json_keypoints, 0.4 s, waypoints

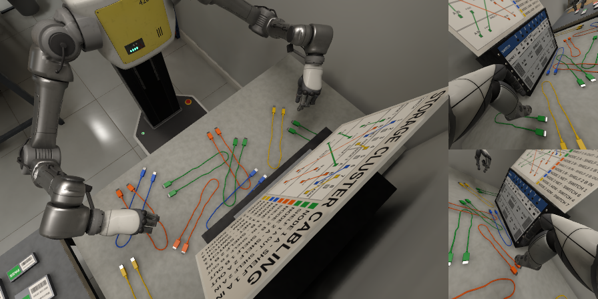R 621 -353 193, 14 21 -97, 66 71 25, 14, tips 15 29 134, 16 72 136, 7 47 80, -11 43 72. L 630 316 177, 11 -20 -97, -74 63 -21, 14, tips 15 -29 134, 16 -72 135, 7 -47 81, -11 -43 72. Base. Camera 830 -220 941, -29 24 -93, 65 76 -1
{"right": {"points": [604.6, -378.6, 308.6, 609.7, -365.0, 188.3, 632.3, -340.7, 196.8], "thumb": [15.0, 28.9, 134.2], "index": [16.5, 71.7, 135.7], "middle": [6.9, 47.1, 80.0], "ring": [-11.0, 43.1, 71.6]}, "left": {"points": [616.9, 340.8, 293.6, 617.0, 327.2, 173.1, 642.5, 305.5, 180.5], "thumb": [15.0, -28.8, 134.3], "index": [16.4, -71.7, 135.4], "middle": [6.8, -47.0, 80.8], "ring": [-10.7, -43.2, 71.8]}, "base": [0.0, 0.0, 0.000]}

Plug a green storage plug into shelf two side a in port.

{"right": {"points": [604.3, -379.0, 308.5, 609.4, -365.4, 188.2, 632.0, -341.1, 196.8], "thumb": [15.2, 28.7, 134.4], "index": [16.1, 71.9, 135.4], "middle": [6.8, 47.0, 79.8], "ring": [-11.0, 43.1, 71.7]}, "left": {"points": [659.0, 214.3, 236.1, 646.4, 192.9, 117.4, 679.8, 184.2, 120.5], "thumb": [15.0, -28.5, 134.6], "index": [16.5, -72.2, 135.9], "middle": [5.9, -47.0, 80.3], "ring": [-10.7, -43.2, 72.1]}, "base": [0.0, 0.1, 0.000]}
